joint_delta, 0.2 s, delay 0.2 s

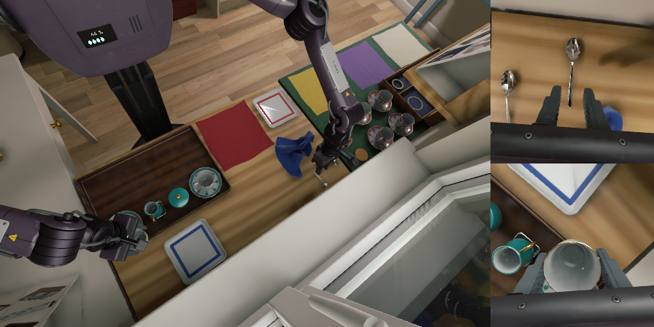R joints 62 54 -87 97 -61 -17 80, 467 -220 118, 12 13 -98, 73 -68 0, 62. L joints 58 51 -83 52 -48 -4 89, 585 452 70, 27 0 -96, 2 -100 0, 28. Torso joints 856. Base. Camera 621 -41 886, -24 28 -93, 54 83 12

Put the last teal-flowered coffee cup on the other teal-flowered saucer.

R462616478605557486457486 L501499500498499500500500 B500500500
